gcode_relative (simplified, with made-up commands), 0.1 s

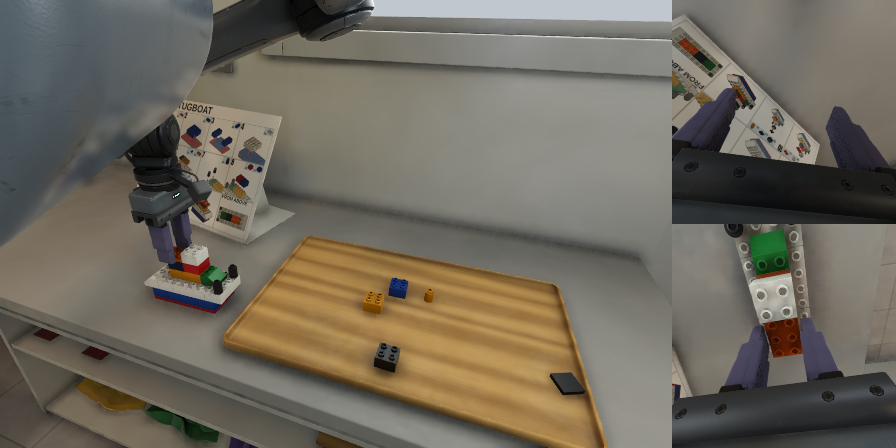R 420 18 96, 0 0 -100, -91 41 0, 35. L 631 113 209, 0 0 -100, 0 100 0, 94. Base. Camera -158 -197 451, 87 -10 -47, -11 -99 2

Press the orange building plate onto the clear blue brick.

T1 G91 G1 X0.0 Y0.0 Z0.0 A0.0 B0.0 C0.0 S45.7
